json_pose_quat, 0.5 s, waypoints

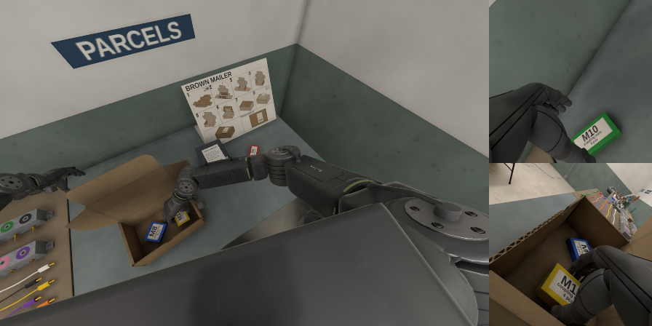R 333 177 23, 0 0 -100, -36 93 0, 45, tips 13 10 105, 18 68 105, 3 68 105, -10 67 102, -23 62 91. L 541 530 86, -1 0 -100, -100 10 0, 74, tips 13 4 105, 18 -83 106, 3 -82 105, -10 -83 102, -23 -82 89. Base. Head -16 58. Camera 120 -15 662, 50 -14 -85, -27 -96 0
{"right": {"position": [0.333, 0.177, 0.023], "rotation": [0.002, 0.181, -0.984, -0.001], "gripper": 0.045, "thumb": [0.013, 0.010, 0.105], "index": [0.018, 0.068, 0.105], "middle": [0.003, 0.068, 0.105], "ring": [-0.010, 0.067, 0.102], "little": [-0.023, 0.062, 0.091]}, "left": {"position": [0.541, 0.530, 0.086], "rotation": [0.003, 0.671, -0.741, 0.000], "gripper": 0.074, "thumb": [0.013, 0.004, 0.105], "index": [0.018, -0.083, 0.106], "middle": [0.003, -0.082, 0.105], "ring": [-0.010, -0.083, 0.102], "little": [-0.023, -0.082, 0.089]}, "base": [0.000, 0.000, 0.000], "head": [-0.273, 1.020]}

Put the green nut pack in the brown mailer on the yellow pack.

{"right": {"position": [0.334, 0.161, 0.115], "rotation": [0.011, 0.150, -0.989, -0.011], "gripper": 0.047, "thumb": [0.013, 0.010, 0.104], "ring": [-0.010, 0.069, 0.102], "little": [-0.023, 0.071, 0.091]}, "left": {"position": [0.546, 0.529, 0.078], "rotation": [0.001, 0.672, -0.741, -0.001], "gripper": 0.075, "thumb": [0.013, 0.005, 0.105], "index": [0.018, -0.084, 0.106], "middle": [0.003, -0.083, 0.105], "little": [-0.023, -0.084, 0.088]}}
